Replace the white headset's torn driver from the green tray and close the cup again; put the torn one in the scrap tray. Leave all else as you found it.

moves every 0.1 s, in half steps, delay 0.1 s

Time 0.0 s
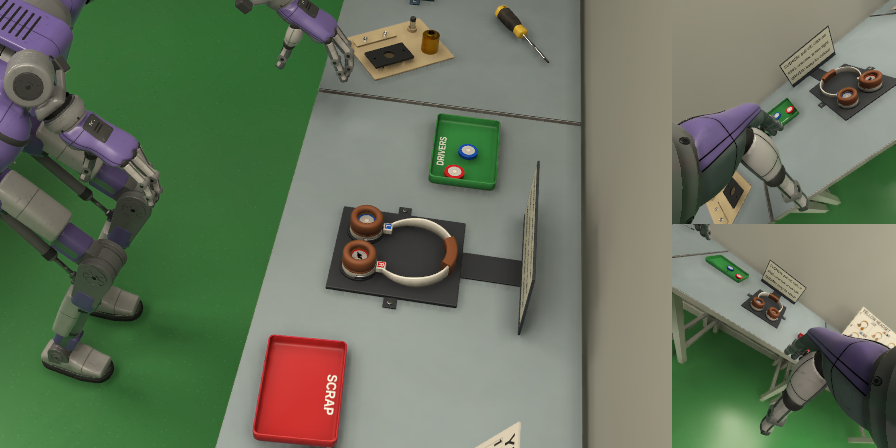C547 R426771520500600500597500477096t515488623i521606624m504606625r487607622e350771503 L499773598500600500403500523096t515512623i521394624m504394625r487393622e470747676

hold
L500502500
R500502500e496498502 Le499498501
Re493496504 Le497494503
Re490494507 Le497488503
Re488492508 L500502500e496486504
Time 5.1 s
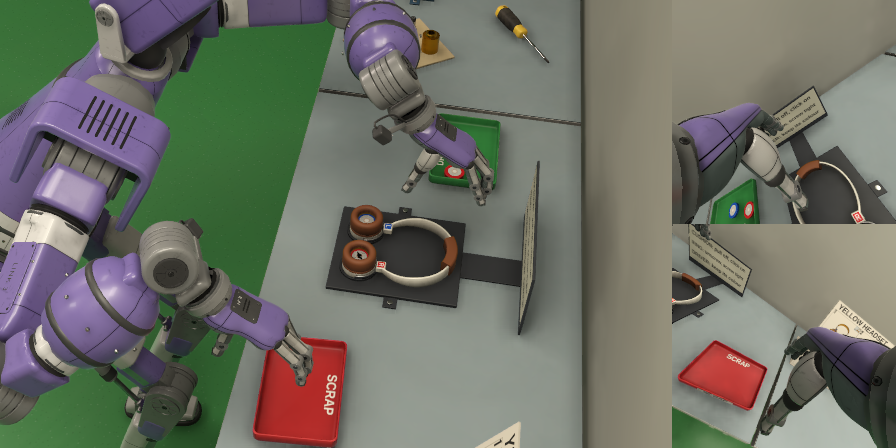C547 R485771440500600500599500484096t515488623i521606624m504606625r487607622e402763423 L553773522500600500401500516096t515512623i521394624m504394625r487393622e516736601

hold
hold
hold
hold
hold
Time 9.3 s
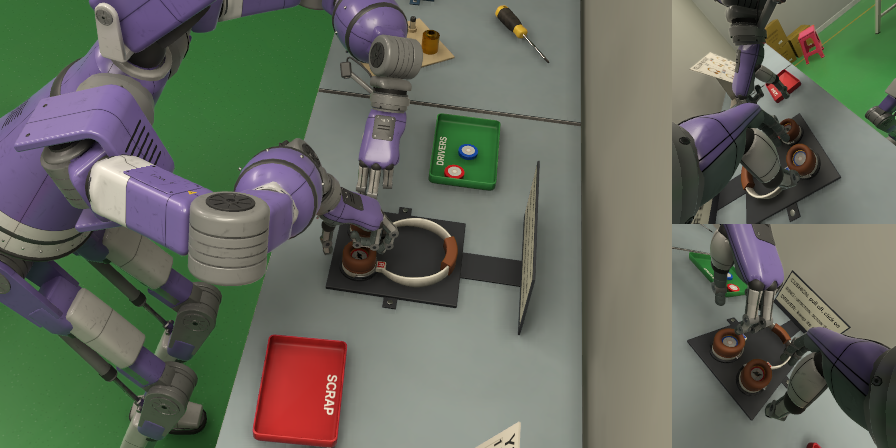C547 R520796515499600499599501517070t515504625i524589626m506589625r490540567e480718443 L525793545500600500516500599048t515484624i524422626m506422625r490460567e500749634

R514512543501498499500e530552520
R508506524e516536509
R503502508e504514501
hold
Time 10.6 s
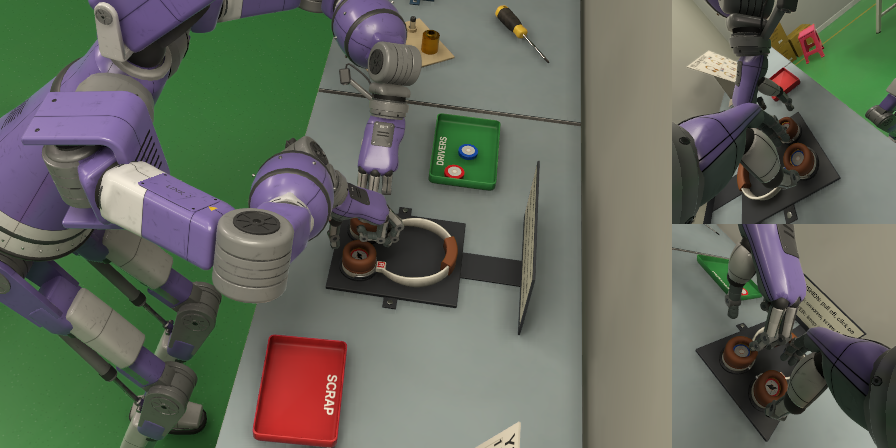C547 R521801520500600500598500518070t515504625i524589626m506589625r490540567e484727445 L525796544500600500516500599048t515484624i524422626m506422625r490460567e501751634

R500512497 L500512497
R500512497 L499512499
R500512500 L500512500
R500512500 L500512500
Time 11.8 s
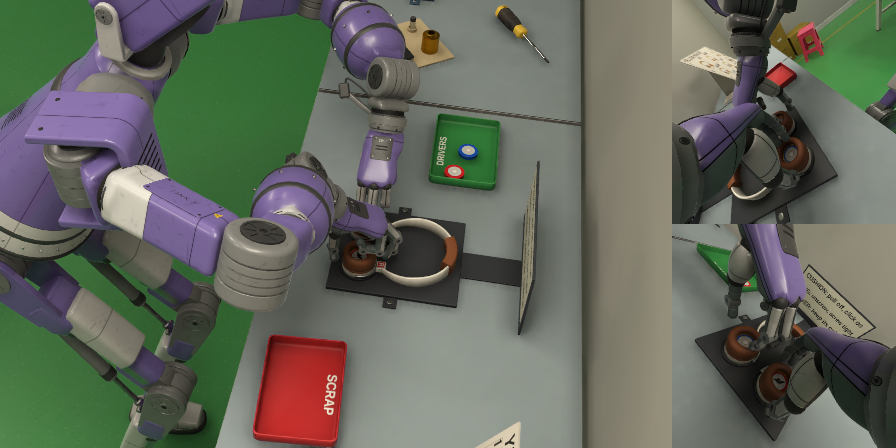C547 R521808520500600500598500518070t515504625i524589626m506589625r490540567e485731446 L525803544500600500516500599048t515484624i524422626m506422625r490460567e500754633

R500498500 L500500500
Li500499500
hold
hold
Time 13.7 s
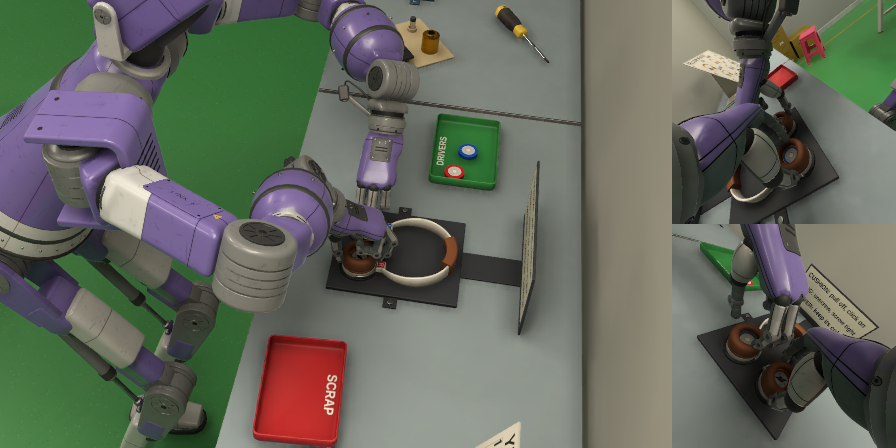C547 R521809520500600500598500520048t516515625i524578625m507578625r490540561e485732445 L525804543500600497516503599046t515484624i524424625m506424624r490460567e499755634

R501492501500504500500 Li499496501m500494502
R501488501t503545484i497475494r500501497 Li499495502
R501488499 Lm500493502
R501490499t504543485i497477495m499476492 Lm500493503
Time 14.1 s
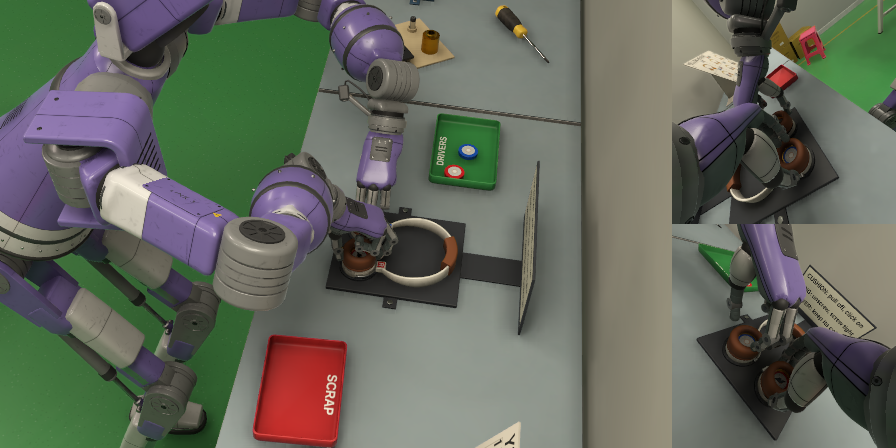C547 R521807520500600500598500518048t515515625i525578625m507578625r490541558e485731446 L525804543500600497516503599046t515484624i524423625m506424624r490460567e499755634

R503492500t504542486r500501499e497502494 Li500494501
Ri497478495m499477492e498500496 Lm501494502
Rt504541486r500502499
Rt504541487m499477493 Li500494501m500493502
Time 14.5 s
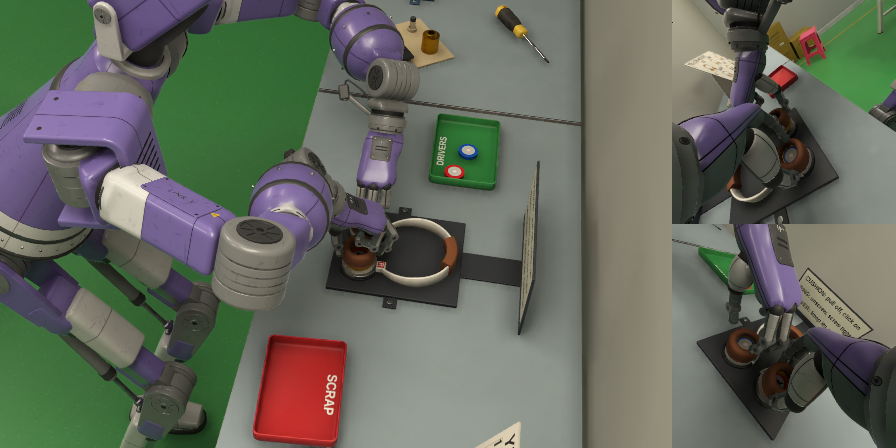C547 R521805520500600500598500518048t515515625i524577625m507579625r490542556e484730445 L525804543500600497516503599047t515484624i524423626m506422625r490460567e499755634

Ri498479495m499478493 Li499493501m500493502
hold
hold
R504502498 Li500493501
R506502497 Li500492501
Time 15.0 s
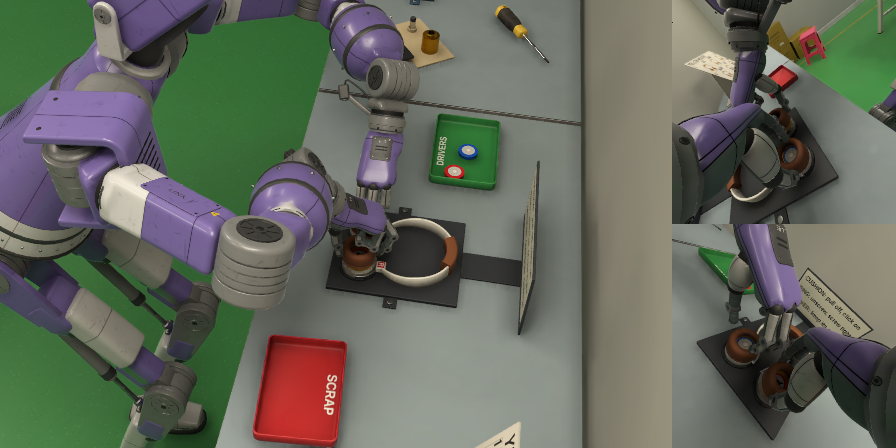C547 R521805520500600500598500519048t516515625i525577625m506578625r490543556e484730445 L525804543500600497516503599047t515484624i524423626m506422625r490460567e499755634

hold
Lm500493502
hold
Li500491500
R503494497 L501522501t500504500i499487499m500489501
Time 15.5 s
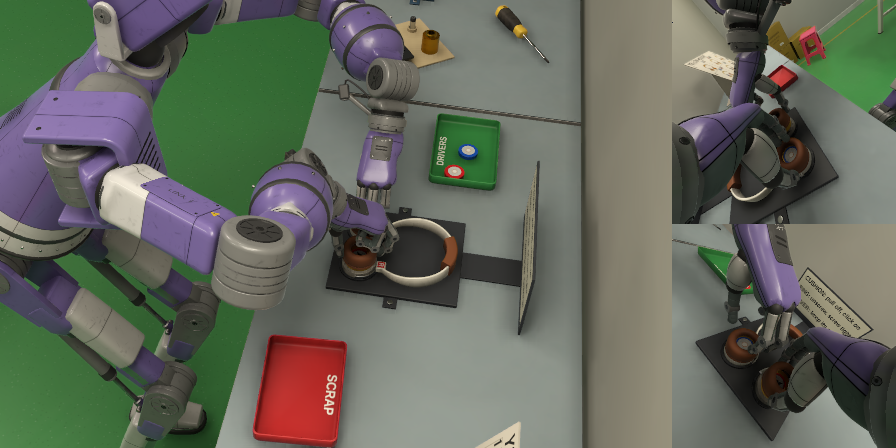C547 R521806520500600500598500518048t516515625i525577625m506578625r490543556e484730445 L525804543500600497516503599047t515484624i524423626m506422625r490460567e499755634

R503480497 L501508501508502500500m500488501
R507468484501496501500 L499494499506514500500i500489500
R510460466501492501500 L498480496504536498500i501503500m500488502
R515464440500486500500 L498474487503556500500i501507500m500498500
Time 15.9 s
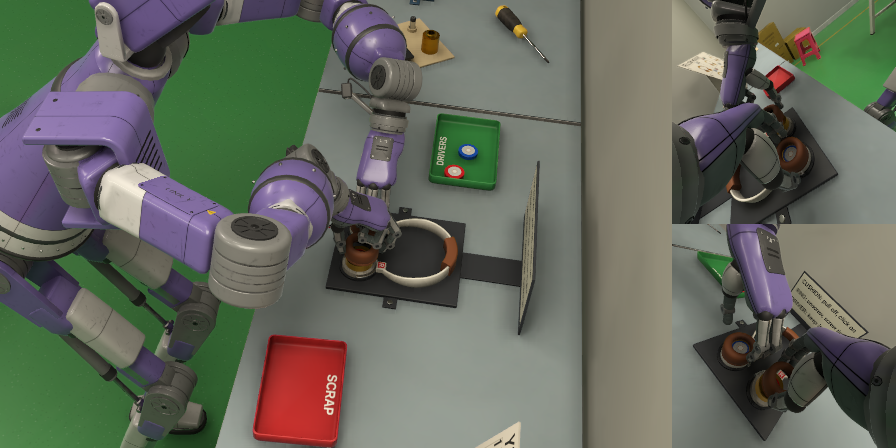C547 R523800517500600500598500521048t516515625i525577625m506578625r490543556e481726442 L525802543500600499528501596063t515488624i523411625m506410626r490460567e501755631

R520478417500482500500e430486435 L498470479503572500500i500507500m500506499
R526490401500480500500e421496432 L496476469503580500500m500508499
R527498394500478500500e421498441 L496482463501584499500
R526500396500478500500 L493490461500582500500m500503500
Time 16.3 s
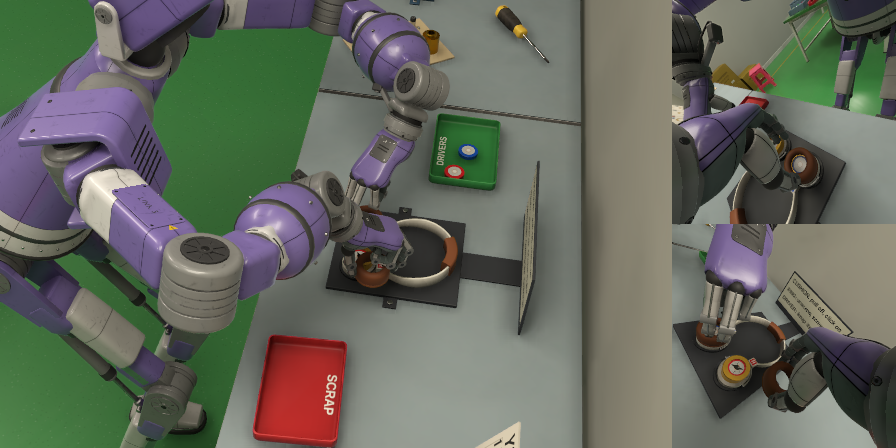C547 R526797501500600500595500532048t516515625i525577625m506578625r490543556e469724432 L524797539500600500568500573057t515488624i524418625m506416625r490460567e508754620

R526502396500478500500 L493496461500584500500
R526506399500478500500 L493498458500584500500e527486389
R525520403500480500500 L494500456501584499500e519482389
R518536424499482499500 L494502459501580499500e512474396
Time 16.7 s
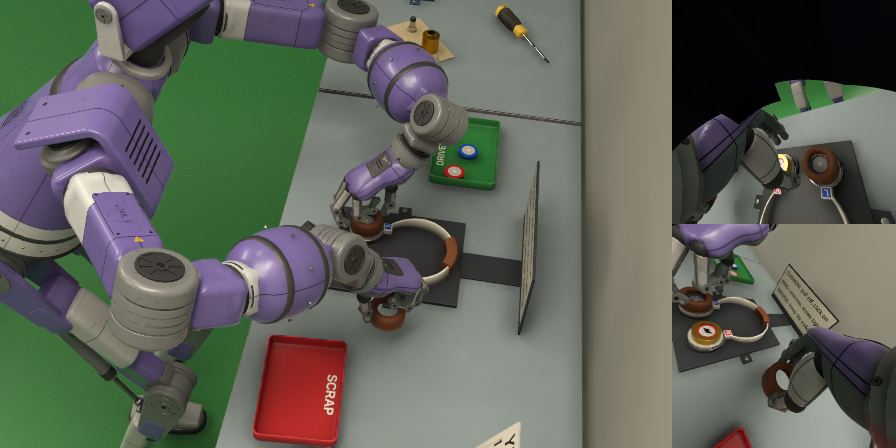C547 R532798477500600501588500548048t516515625i525577625m506578625r490543556e455723423 L523796529500600500599500514056t515488624i523418625m506418625r490460567e515751593

R511554456497482500500 L494506462500574500500e508460403
R505562480497484500500 L495508468500568500500e503450415
R503558494500488500500 L496510472500560500500e496454428
R500544500500492500500 L498514479500544500500e494468445
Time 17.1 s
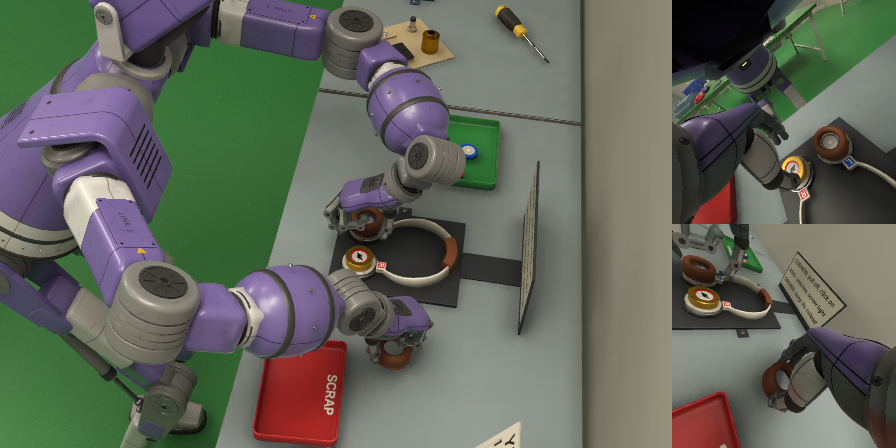C547 R534808471500600500583500556048t516515625i525577625m506578625r490543556e456727423 L522798523500600500596500471056t515488624i523418625m506418625r490460567e516745579

R499534501 L497520483500526500500e494486462
R500520500 L498518490499512499500e498496479
hold
hold
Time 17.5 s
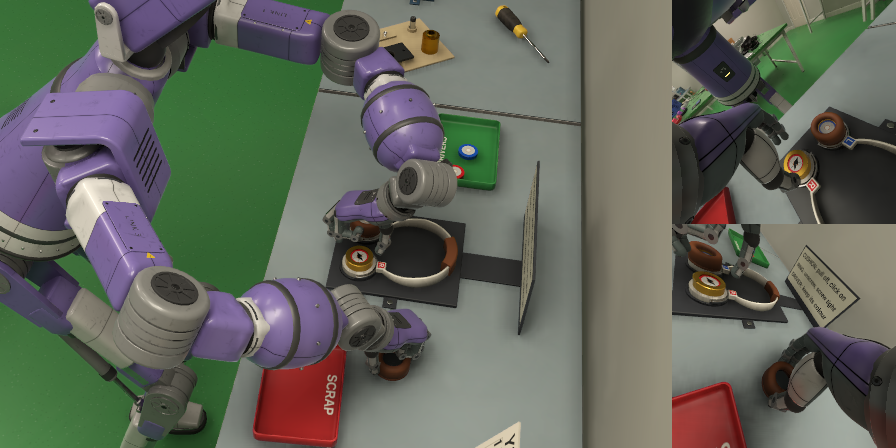C547 R534814471500600500581500558048t516515625i525577625m506578625r490543556e458730424 L521801520500600500589500454056t515488624i523418625m506418625r490460567e515741571

hold
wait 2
R497500500
hold
hold
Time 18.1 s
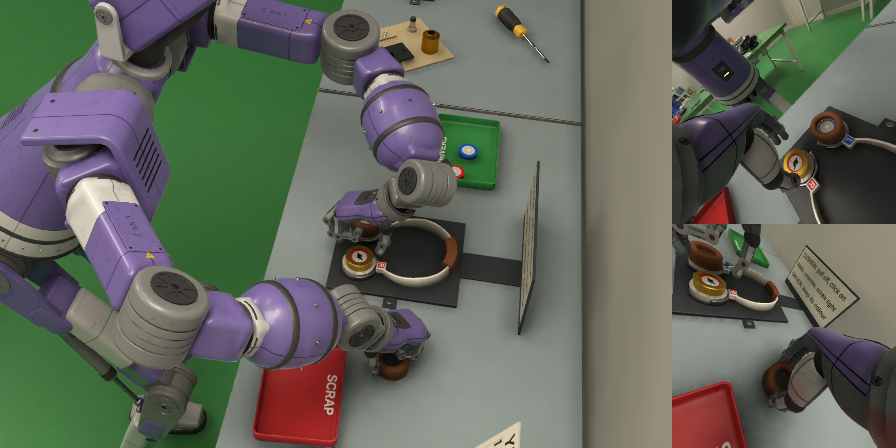C547 R533814471500600500581500558048t516515625i525577625m506578625r490543556e458730424 L521801520500600500589500455056t515488624i523418625m506418625r490460567e515741571

hold
L500512497t500497500i500501500m500501500r500500499
L500522497t500492500i500504500m500504499r500500498
L500532497t500497500i500502500m500502500r500500499
L501532499t500501500
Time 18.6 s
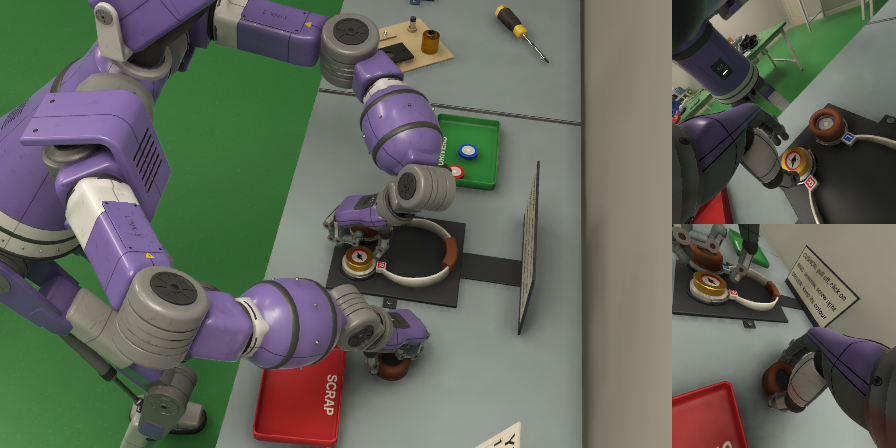C547 R533814471500600500581500558048t516515625i525577625m506578625r490543556e458730424 L521805520500600500589500455048t515483624i523421625m506421625r490460565e514743570

L500528500m500499500r500500501
L500522500m500499500
hold
hold
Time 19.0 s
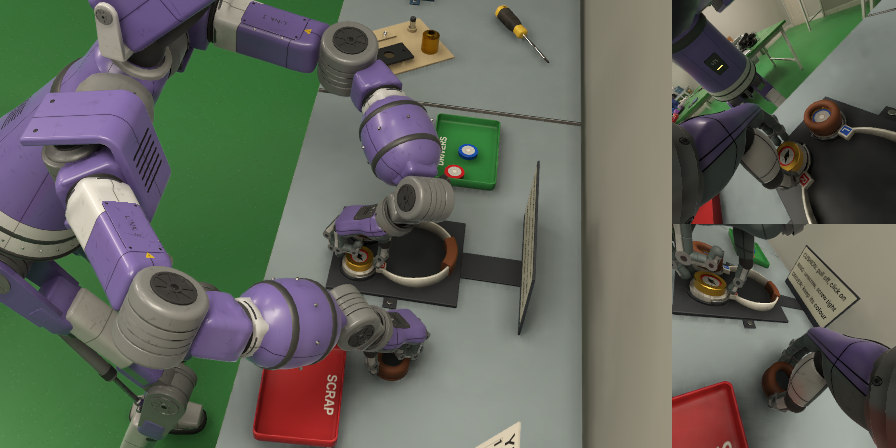C547 R533814471500600500581500558048t516515625i525577625m506578625r490543556e458730424 L521809520500600500589500455052t515486624i523420625m506420625r490460566e514746569

hold
Rt501522496i498489498m500488497 Lt500494500i500505500m500505500
Rt501500500i500499500m500499500 Lt500489500i500511500m500511500
Rt500499500i500501500m500501500 Lt500488500i500512500m500512500
Rt500499500i500502500m500502500 Lt500494499i500502500m500502499
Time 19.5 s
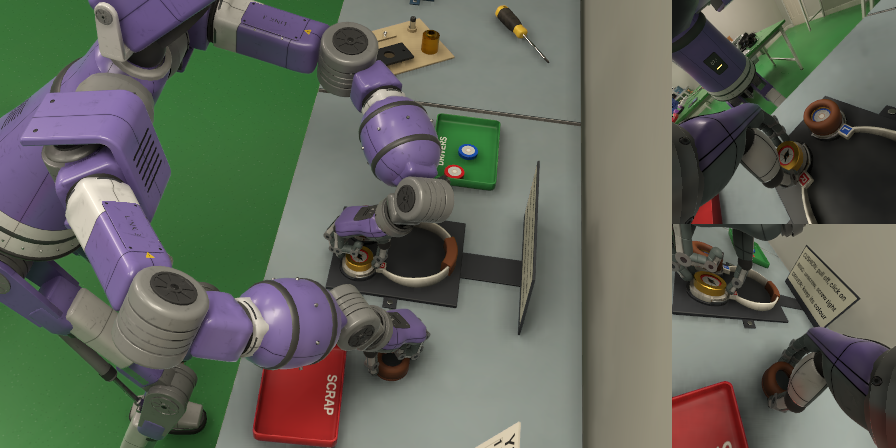C547 R533814471500600500581500558049t516513625i524577625m506579625r490543556e458730424 L521809520500600500589500455043t515482624i524425625m506424625r490460566e514746569

R500500500500502500500t500499500i500502500m500502500 L500500500500498500500t502476494i499509498m500509496r500500498
R500498500t500499500i500503500m500503500 Lt504460485i498517495m499517493r500500497
R500486500t500492499i500508500m500508500r500498504 L500502500t505457482i498521494m499520492
R500472500t499491499i500511500m500511500r500497506 L500504500t505456482i497525493m499524492r500500497
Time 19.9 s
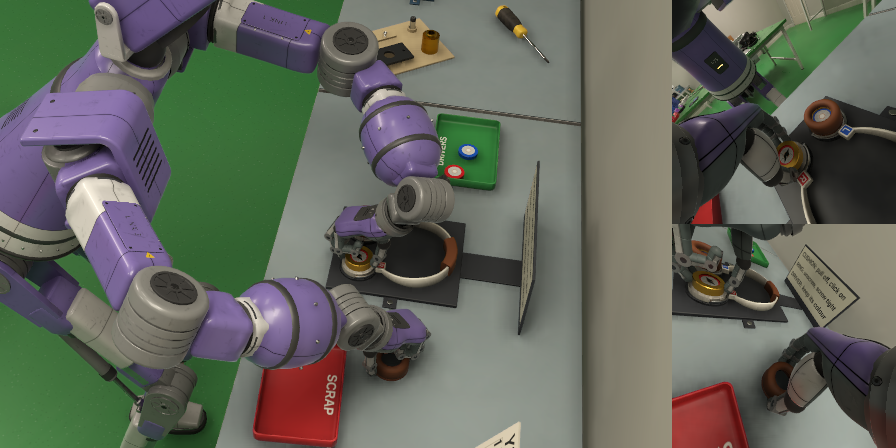C547 R533814471500600500582500558055t516511625i525581625m506582625r490543556e458730424 L521809520500600500589500455039t515479624i524426625m506425625r490460564e514746569

R500454500t499493500i499507500m500508500r500497507 L500506500500498500500m500524491r500500497
R493444499t500498500m500502500r500499506 L500508500500494500500
R467442494r500500504 L500508500500490500500t505456481r500500497
R440452488500498500500t500501500 L500508500500486500500
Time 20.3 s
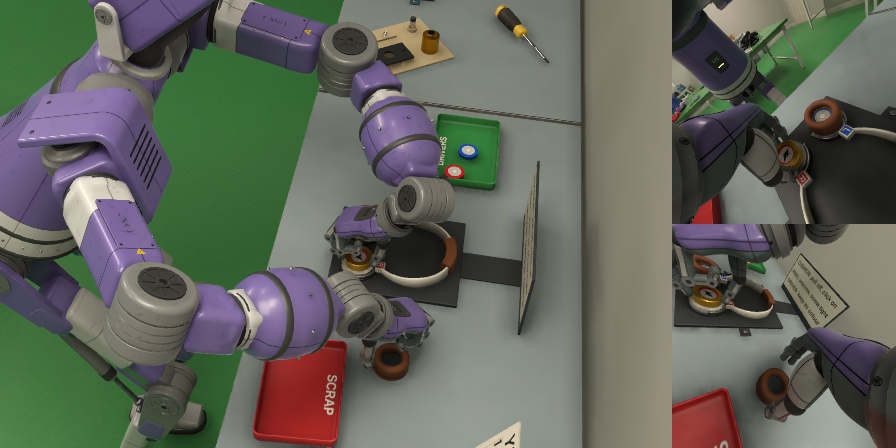C547 R533806471500600500582500558072t515503624i524590625m506591625r490540563e455727423 L521809520500600500590500457039t515479624i524426625m506426625r490460561e514746569

R423468486r500500501 L500508500500484500500
R425486487r500500501 L500508500500482500500r500499498
R432498488 L500508500500478500500
R439500489 L499508499500474500500e503500517
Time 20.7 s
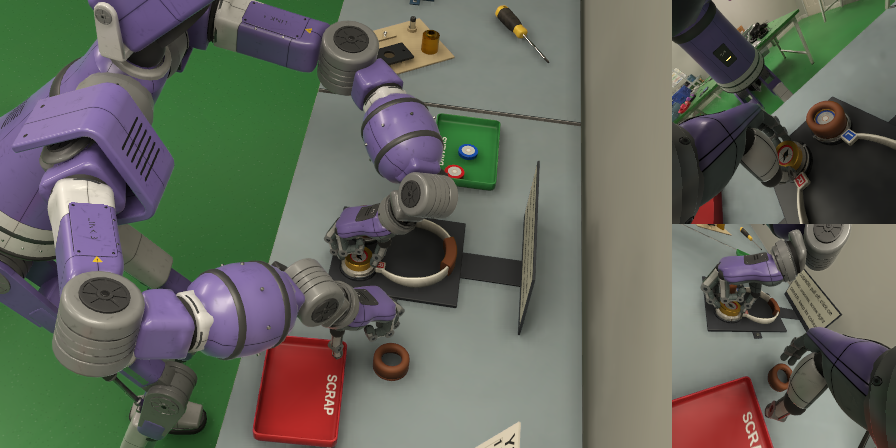C547 R517798468501600500581500558071t515504624i524590625m506590626r490540566e436729417 L521809520500600500595500468038t511479624i525427625m507425625r490459558e514747572

R452502490 L500508497500474500500t511457482i496523493m499523492r500499499
R463500493 L500508497500474500500
R480502495 L500508497500480500500t513459483i496522493r500499499
L500508497500484500500
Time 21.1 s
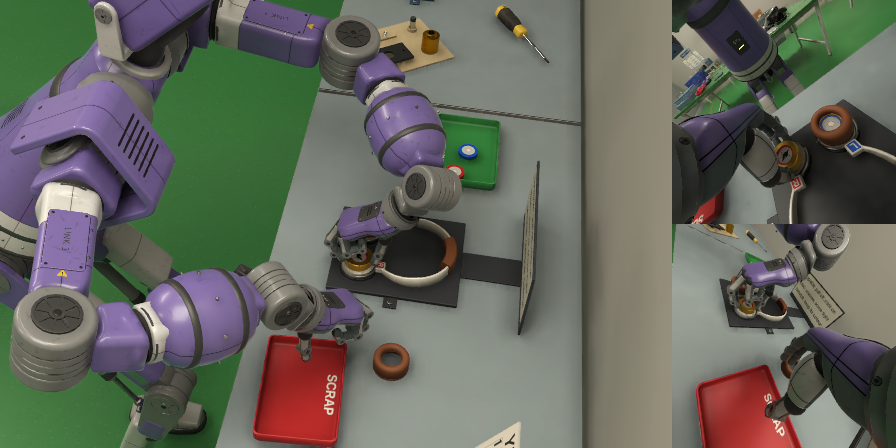C547 R508798467501600500581500558071t515504624i524590625m506590626r490540566e428732415 L521809520500600500598500482038t510479624i526427625m507425625r490458557e515746575

L500508497500486500500t513459484i495521494m499522493r500499499
L500508497500488500500
L500508500500488500500
L500508500500486500500t510458483i496523493m499521492
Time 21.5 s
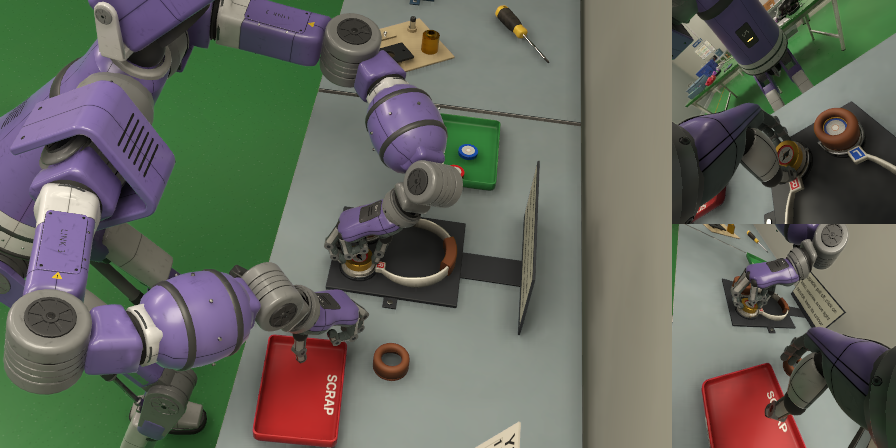C547 R507799466500600500581500558071t515504624i524590625m506590626r490540566e426732415 L521809520500600500600500492038t515479624i524426625m506426625r490457556e515747577

L501508501500478500500
L501508501500470500500
L501508501500464500500t503457482e503502532
L502508504500464500500t502456481i498525493e503500535
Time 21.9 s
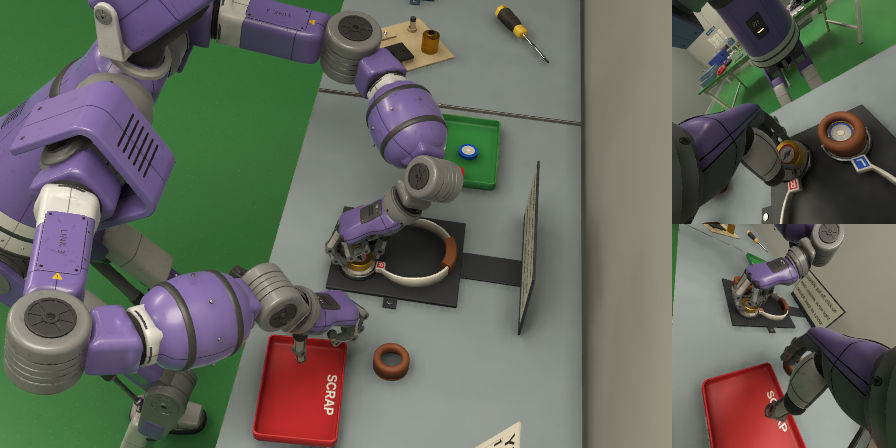C547 R507799466500600500581500558071t515504624i524590625m506590626r490540566e427732415 L521810519500600500600500508038t521480624i523426625m505428624r490457556e516747582

L502508504500474500500t501455481
Lt501455481
hold
Lt502456482
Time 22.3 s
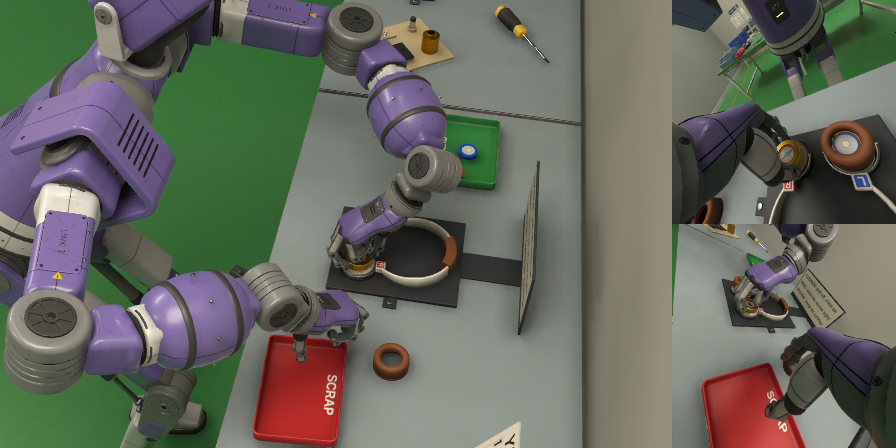C547 R508799466500600500581500558071t515504624i524590625m506590626r490540566e427732415 L521810519500600500598500522038t519479624i525426625m505428625r490457556e516747585

L501508501501496501500t501459484i496522494m501518494
L501506501501474501500t499465488i497519495m501514495
L500504500500448500500t499470491i497516496m501513496
L501502501499420499500t499473493i498515497m501511497e497496579
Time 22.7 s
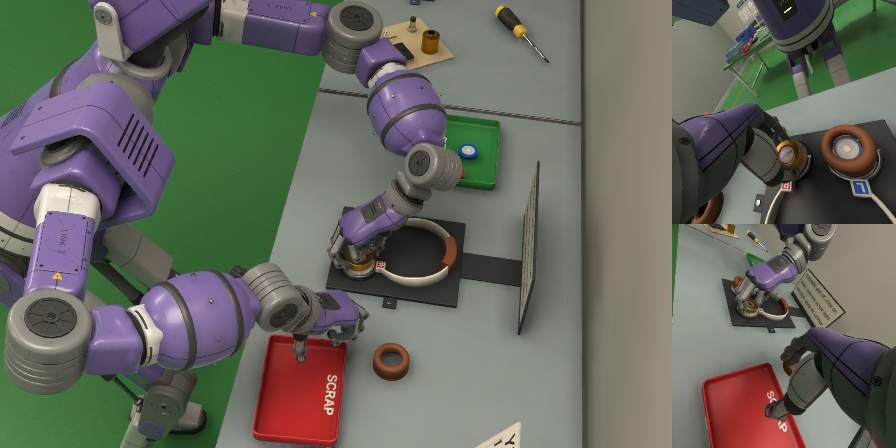C547 R508799466500600500581500558071t515504624i524590625m506590626r490540566e427732415 L521809520500600501594500533039t517480624i524426625m505427625r490457556e516747587

L503502500500402500500t499475493
R500500500 L503502503500390500500i498514497m501510497e488478595
L501502501500392500500t501474493m501511497
L501502501499408499500t502471491i497516496m500513496e489452558
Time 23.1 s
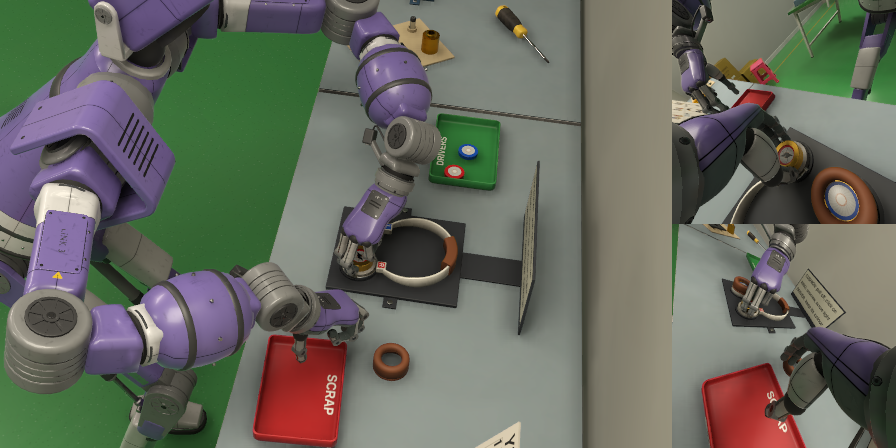C547 R507799467500600500581500558071t515504624i524590625m506590626r490540566e427732415 L522809520500600501545499589039t514480624i524426625m506426625r490457556e514743607

L501502501497424500500t503468490i497517496m500515496e494442533
L501502501499432501500t503466489i497518495m500516495
L501502501500436500500t504466489e498434496
L500502503500440500500
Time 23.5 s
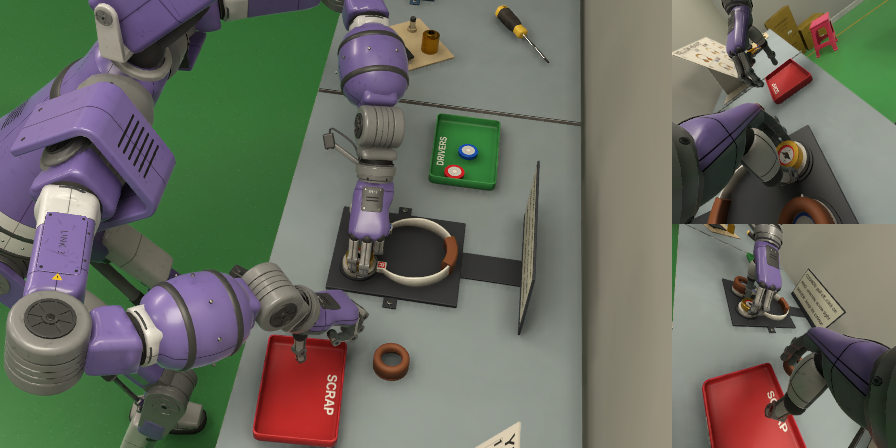C547 R507799466500600500581500558071t515504624i524590625m506590626r490540566e426733415 L522809520500600500502500600039t515480624i524427625m507426625r490457556e513734611

L500502503500442500500
L499502501501440501500
L499502501501424501500
L500502503500406500500
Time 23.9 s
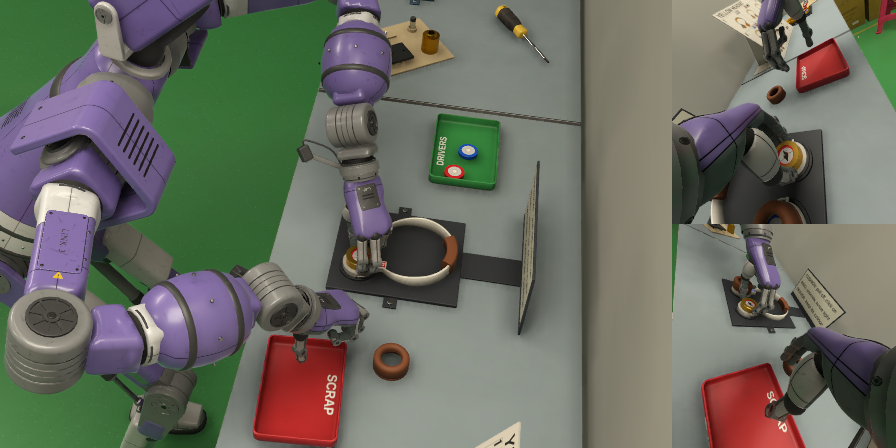C547 R508799467500600500581500558071t515504624i524590625m506590626r490540566e427732415 L521809520500600501461499592039t514480624i524427625m507426625r490457556e513731612

L500502503499394499500t505467490i497517496m500515495e510554460
L499502501500388500500
L499502501501390499500e515538413
L499502501503392500500
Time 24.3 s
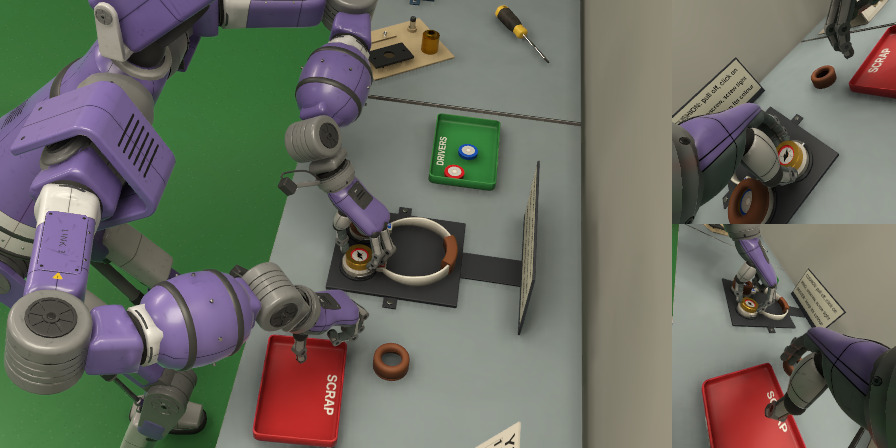C547 R508799466500600500581500558071t515504624i524590625m506590626r490540566e427732415 L521809520499600499409500542039t514480624i524426625m507426625r490457556e515742605

L499502501503392500500e503538399
L496502502501390501500t504468490i497517496e501516400
L496502502501406501500e500492412
L496502502503428500500e499478434
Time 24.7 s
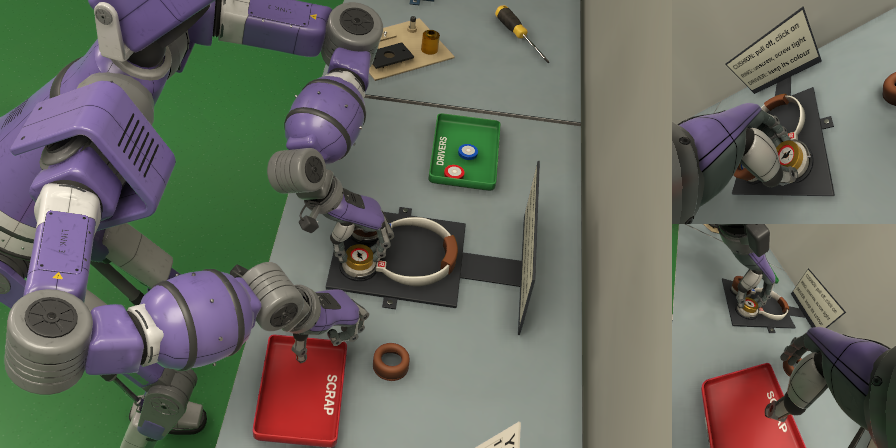C547 R508799466500600500581500558071t515504624i524590625m506590626r490540566e427732415 L521809520500600499405500469039t515480624i524426625m507426625r490457556e516748587

L497502500503458500500
hold
hold
Lt504474493i498514497m500512497
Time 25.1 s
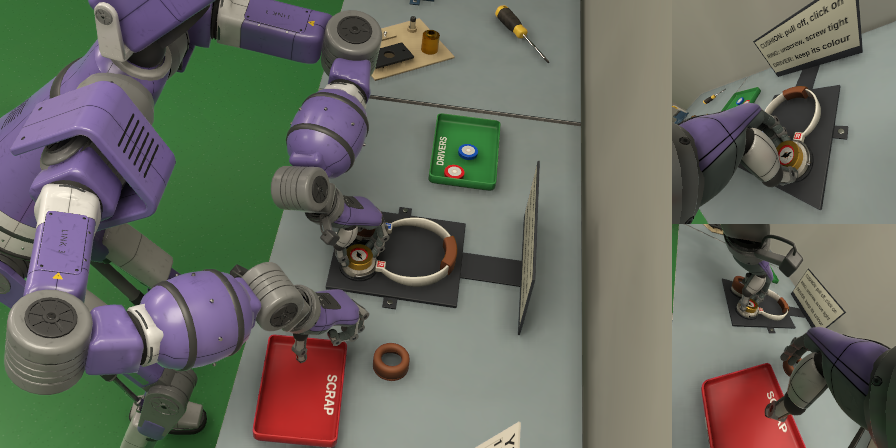C547 R508799467500600500581500558071t515504624i524590625m506590626r490540566e427732415 L521809520501600500416500446039t515480624i524426625m507426625r490457556e515746578

Lt501490498i499505499m500505499
L499500501t500501500i500499500m500499500
Lt500501500m500499500
L499496501t500502500i500499500m500498500e501486499
L500492500500506500500t500502500i500498500m500498500e503472500
L501490499500528500500t500505500i499495500m500495500r500501501e505458510
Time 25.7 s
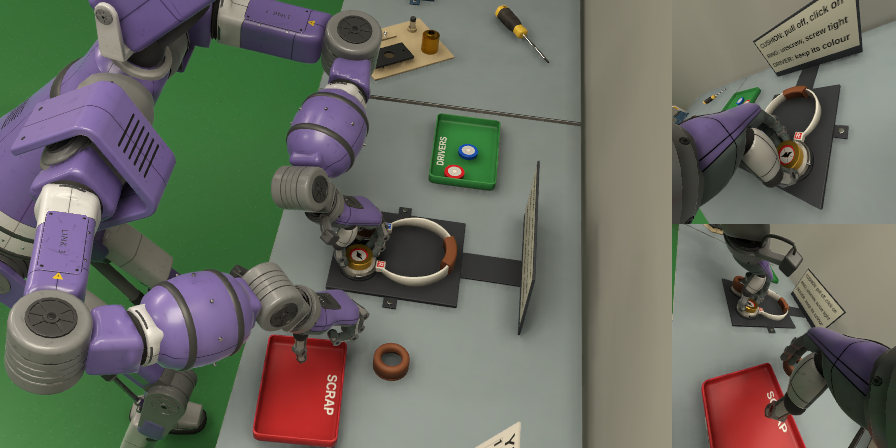C547 R508799466500600500581500558071t515504624i524590625m506590626r490540566e427732415 L521809520500600500416500446044t515482624i525424625m507424625r490457556e515745577

L503490497499552501500t500505500i499495500m500496500r500502505e505458530
L501490499499582501500t500503500i499497500m500498500r500503506e505468559
L501492499500602500500i500501500r500502506
L501496501500612500500t500499500i500501500r500501505
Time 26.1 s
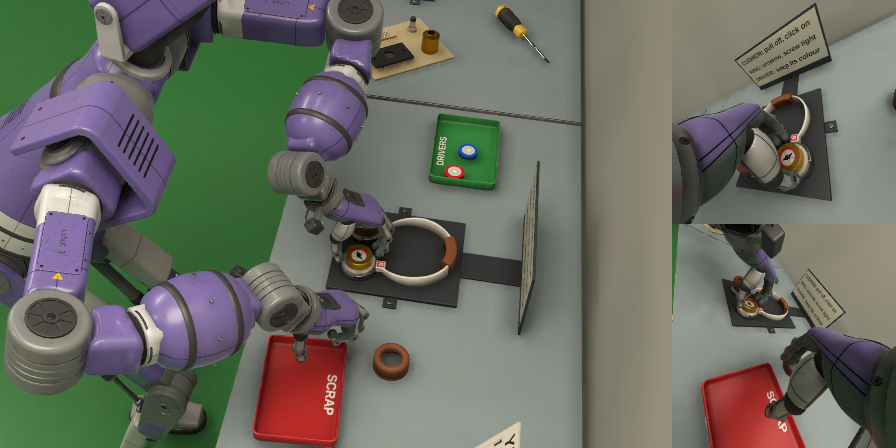C547 R508799466500600500581500558071t515504624i524590625m506590626r490540566e427732415 L521807520500600500403500477053t515487624i524419625m507420625r490459560e517737583

L500498500500614500500r500500504e492466602
L499500501500614500500
L500498500500614500500e482466581
Re500502500 L500500500499610501500r500500501e479454555
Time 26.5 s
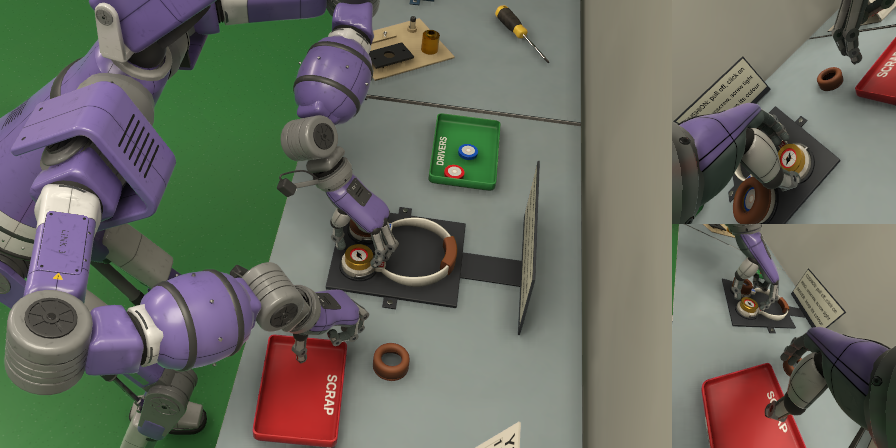C547 R508799466500600500581500558071t515504624i524590625m506590626r490540566e426733415 L521807520500600501415499553052t515486624i524420625m507420625r490460565e515731602

L500500500499604501500
L500500500499582501500
L503494497497556500500e493428461
L503498500499536501500e493438458
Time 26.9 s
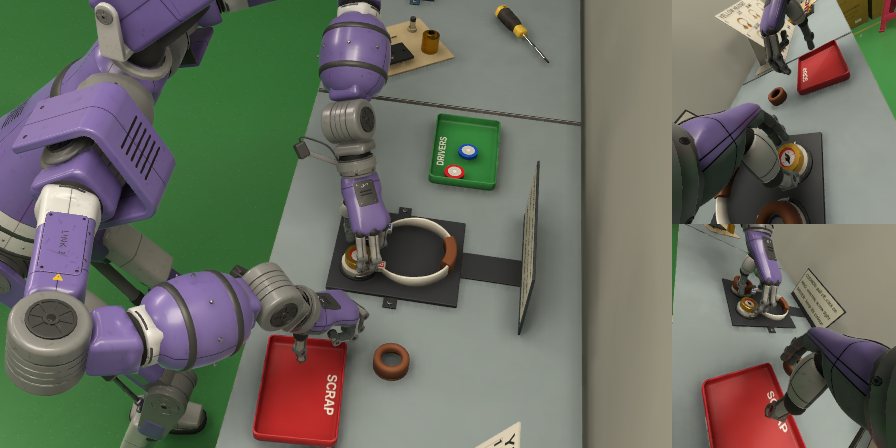C547 R508799466500600500581500558071t515504624i524590625m506590626r490540566e426733415 L521807520500600501470499595052t515486624i524420625m507420625r490460566e513720607

L504500501500532500500e498474473
L504500498500532500500
L501500499500532500500
L499502501499532501500
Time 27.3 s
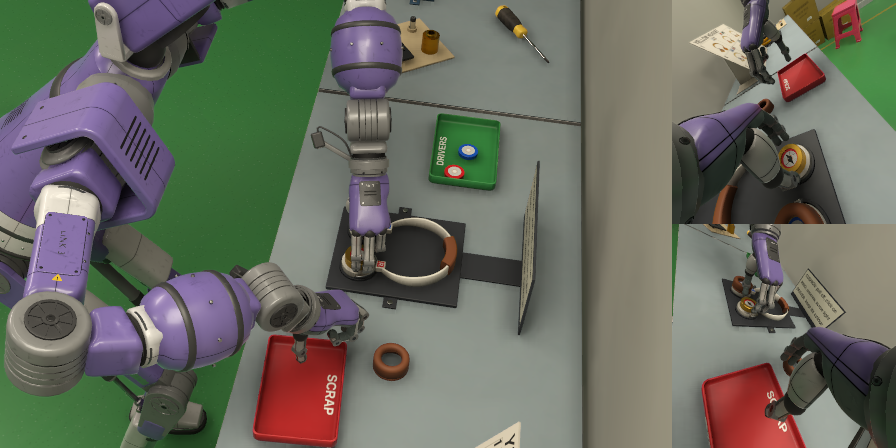C547 R508799466500600500581500558071t515504624i524590625m506590626r490540566e426733415 L521806520500600500494500600052t515486624i524420625m507420625r490460566e512715603

L500500500500550500500e506600538
L500500500500572500500
L500502503500590500500
L500500500499600499500
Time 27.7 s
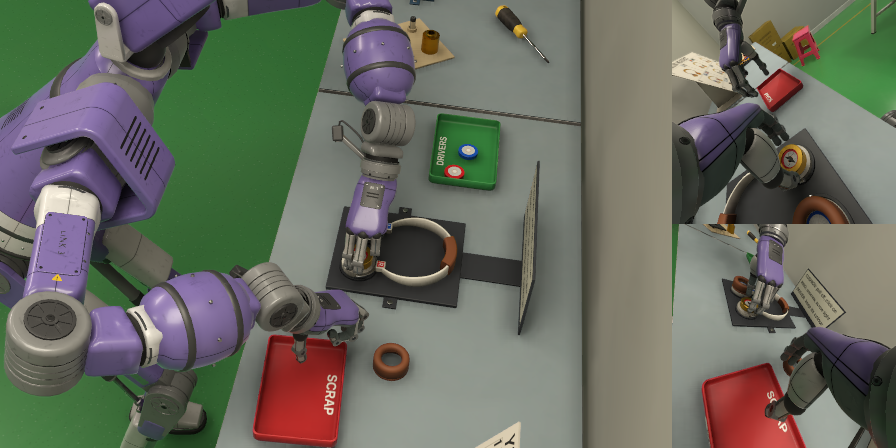C547 R507799466500600500581500558071t515504624i524590625m506590626r490540566e426733415 L521807520500600501529499596052t515486624i524420625m507420625r490460566e514733609

L500500500500610500500
L500500500500614500500e511522401
L499502499500616500500
L501500499501614499500e499498387
